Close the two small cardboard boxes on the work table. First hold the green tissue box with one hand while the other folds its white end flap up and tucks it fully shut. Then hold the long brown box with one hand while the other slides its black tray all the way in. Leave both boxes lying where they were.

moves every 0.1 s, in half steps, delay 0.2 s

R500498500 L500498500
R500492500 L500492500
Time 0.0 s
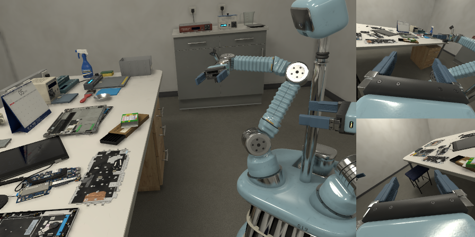C524 R526578525448511415417519553094e625582536 L585578426421507561561497579094e700584430

R500480500e500482500 L500480500e500482500
R499464502e500464500 L499464502e500464500
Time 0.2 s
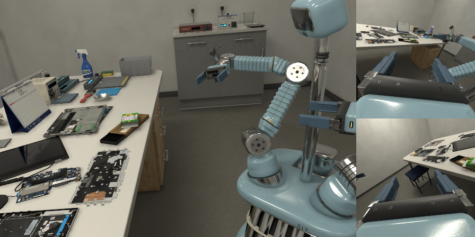C524 R526578525448511415417520553094e625582536 L585578426421507561561497579094e700584430

R499450502e500454500 L499450502e500454500
R500446500e498454499 L500446500e498454499
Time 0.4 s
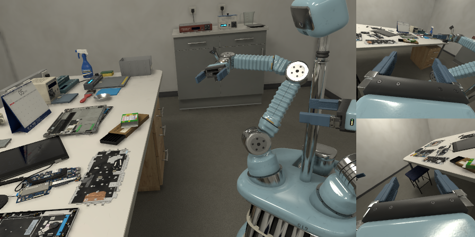C524 R526576525448511415417519553094e625581536 L585575426421507561561497579094e700583430

R500448500e500456500 L500448500e498456499
R500452500e500456500 L500452500e500456500
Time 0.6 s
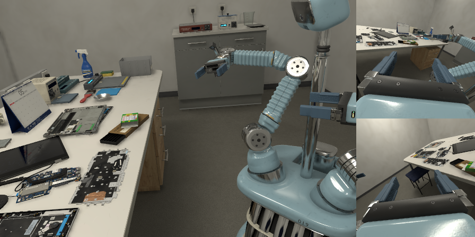C524 R526570525448511415418520553094e625576536 L585570426421507561561497579094e700578430

R499458502e500456500 L499458502e500456500
R500470500e502460501 L500470500e502458501
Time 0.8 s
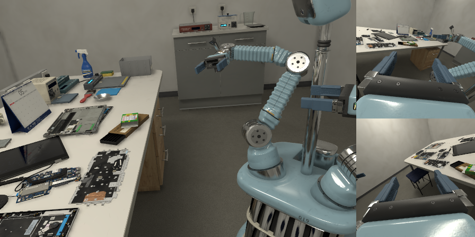C524 R526565525448511415418520553094e625572536 L585565426421507561561497579094e699573430

L500484500
R500496500
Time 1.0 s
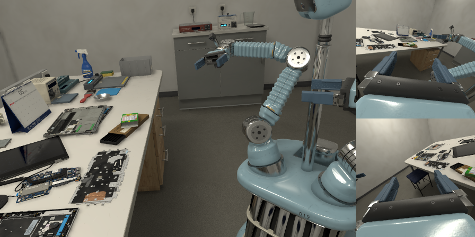C524 R526561525448511415418520553094e625567536 L585561426421507561561497579094e699569430

hold
hold
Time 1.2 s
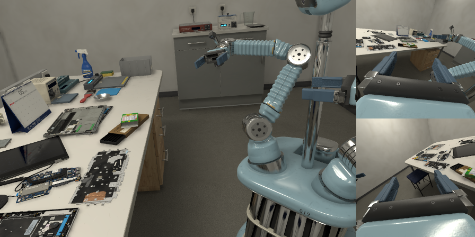C524 R526560525448511415417519553094e625564536 L585560426421507561561497579094e700565430

hold
R478508515513496498500 L472502516489502498500
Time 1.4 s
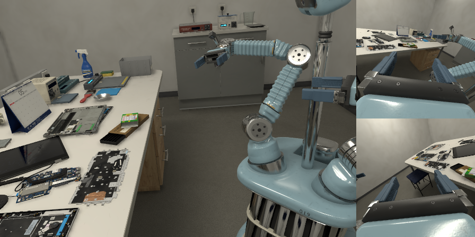C524 R526560525448511415417519553094e625564536 L585560426421507561561497579094e700566430

R458518529526492495500 L444506532477502496497
R444526537535488492500 L424510544469504494500
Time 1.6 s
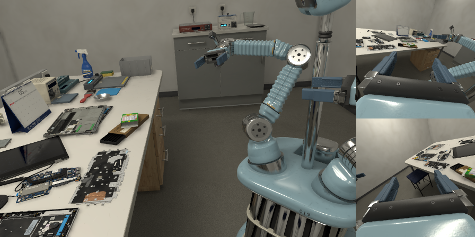C524 R526560525448512415417519553094e625564536 L585560426421507561561497579094e700566430

R445526539536488493500 L420510546466504494491
R443526538538488494500 L416512548465504496500
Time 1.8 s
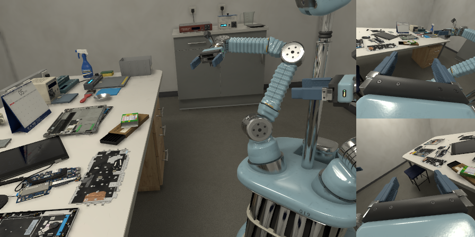C524 R520563529452523415416515552094e620561539 L577561430422515561562504579091e696563429

R442526536538490494500 L416514548467506497490
R440526535539490493500 L416514548467506497500
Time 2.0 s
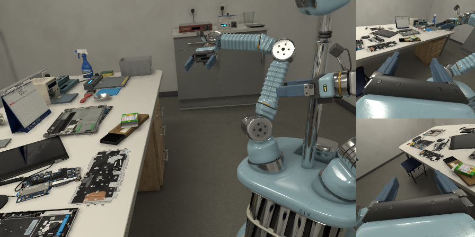C524 R514566533456535417414510550094e611558542 L569562435423524560563512576082e690560428

R439528534537488492500 L417516547468506500491
R440526532536488493500 L417516547469506501500
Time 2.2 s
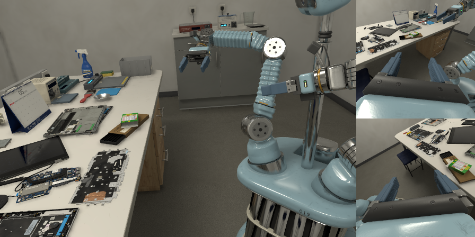C524 R508569536460547421412505547094e602555544 L560564440425532558566520573072e682557426

R440526528536488493500 L417518547469508501490
R439526525538488494500 L418520545469508501500
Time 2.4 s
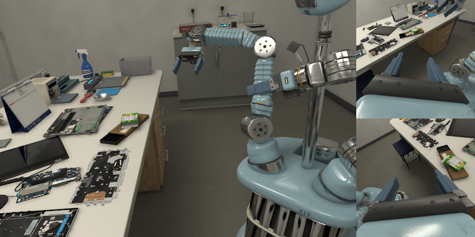C524 R502572540466559427410502543094e593553545 L551566445427539556567528568063e674554425

R436526523538488494500 L418522545470508503491
R436524518538490494500 L419522548469508505500
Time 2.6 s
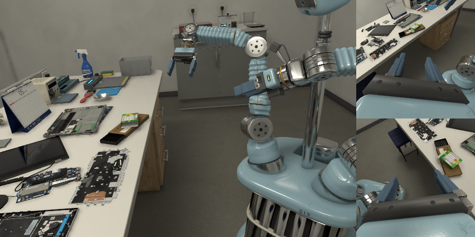C524 R495575543470569434408498539094e584552545 L542568450429546553569536563053e665552424

R437524512538490494500 L420524546471508506490
R436524507538488494500 L421528544471508506500
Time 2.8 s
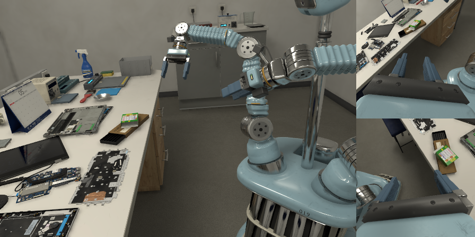C524 R488578545475578443406495535094e575552545 L533571455430551550571543556043e656551423

R437522500536488493500 L422530542473508507491
R439522494536490493500 L422532542474508508500
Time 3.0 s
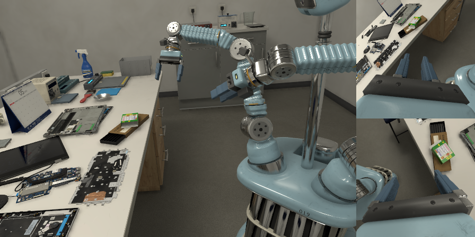C524 R481581546478586453405492530094e567552544 L524574460431555547572550549033e647550424

R441522486538490494500 L422536542473508510491
R443518478538488494500 L423540541473508510500
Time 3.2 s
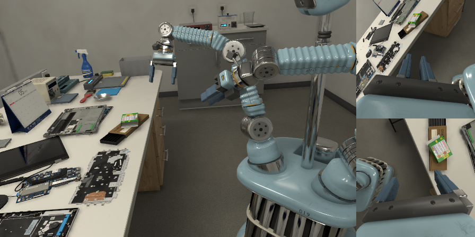C524 R474584546483592464403491525094e559553542 L516578464431558543572556541024e638550426

R444516472537488496500 L426542540475508511492
R445518471537488496500 L427542538474508513500
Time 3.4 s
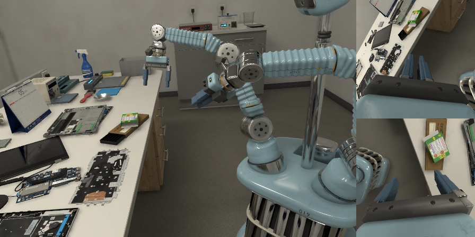C524 R468587544486596477402490519094e552555541 L507582469430560540572562533015e629551428

R446520469538488494500 L426544540474506513495
R447520472536488493500 L424544539475506515500
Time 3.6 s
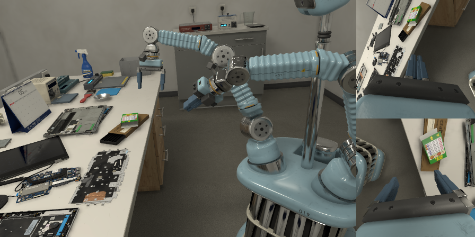C524 R462589541488599489401490514094e545556538 L499587473430561537570567525004e621553432

R445522475538488494500 L424546539477506516500
R448526479538488494500 L426544536477506516500
